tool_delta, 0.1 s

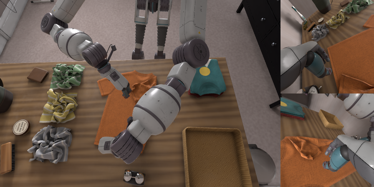R -139 765 369, 0 100 0, 69 0 -73, 28, tips 21 34 153, 29 82 155, 6 82 154. L -154 769 74, 16 99 0, 99 -16 -2, 27, tips 21 -34 153, 30 -82 154, 6 -82 154. Base. Camera 1641, -5 91 41, 100 6 0

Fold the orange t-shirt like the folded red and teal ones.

R493466498500501492501t500501500i500499499m500500500 L505480499503500498501t500500500i500500500m500500500 B500500500
